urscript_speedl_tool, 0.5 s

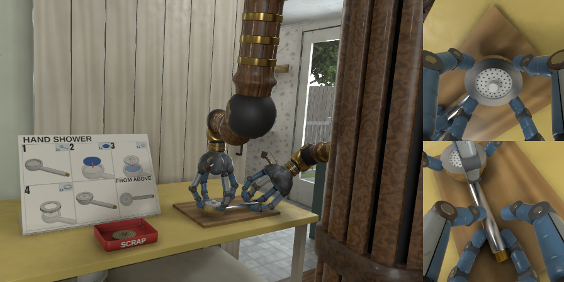R 164 372 1210, -76 64 -9, 37 54 76, 39, tips 0 -29 179, 29 0 178, 0 29 179, -30 0 179. L 29 360 1133, 0 100 0, -87 0 -49, 85, tips 0 53 178, 53 0 178, 0 -52 178, -52 0 178. Camera 416, 1 13 99, 100 -6 0

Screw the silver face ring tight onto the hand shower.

speedl(in_tool([0.000, 0.000, 0.000, 0.00, 0.00, 0.00]), a=5) # right
rq_move(223) # right
set_thumb([0.000, 0.000, 0.000]) # right
set_index([0.000, 0.000, 0.000]) # right
set_middle([0.000, 0.000, 0.000]) # right
set_ring([0.000, 0.000, 0.000]) # right
speedl(in_tool([0.000, 0.000, 0.002, 0.01, 0.00, 0.70]), a=5) # left
rq_move(163) # left
set_thumb([0.000, 0.000, 0.000]) # left
set_index([0.000, 0.004, 0.001]) # left
set_middle([0.000, 0.000, 0.000]) # left
set_ring([0.000, 0.000, 0.000]) # left
